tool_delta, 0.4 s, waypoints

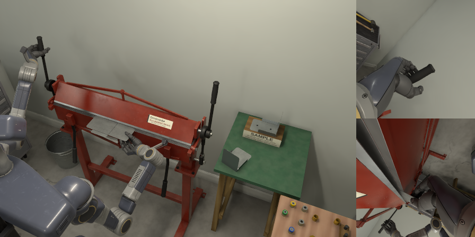R -248 1120 1048, -65 -28 71, -19 96 21, 0, tips 16 40 124, 22 50 125, 6 51 125, -12 50 121, -27 48 109. L -684 849 1402, 47 8 88, 88 -2 -47, 40, tips 15 -20 124, 21 -74 126, 4 -75 126, -12 -75 122, -28 -77 109. Base. Camera 1945, 0 69 72, 100 0 0

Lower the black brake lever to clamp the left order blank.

R500499499501500500500t502530485i497483491m499491495r500497499l500501501 L500501500500500500499t500500501m500500500r500500500l500500500 B500500500
